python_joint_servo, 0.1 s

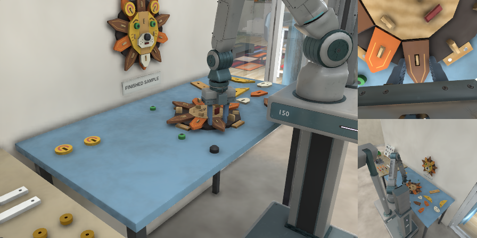R joints 43 35 -18 138 50 13 20, 230 -283 851, -1 0 -100, -80 60 0, 45. Torso joints 570. Base. Camera 1118 275 1302, -71 -59 -39, -64 77 -1
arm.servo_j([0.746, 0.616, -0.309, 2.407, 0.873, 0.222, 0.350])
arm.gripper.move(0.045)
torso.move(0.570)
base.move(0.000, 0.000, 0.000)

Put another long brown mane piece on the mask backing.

arm.servo_j([0.767, 0.627, -0.285, 2.405, 0.886, 0.205, 0.336])
arm.gripper.move(0.035)
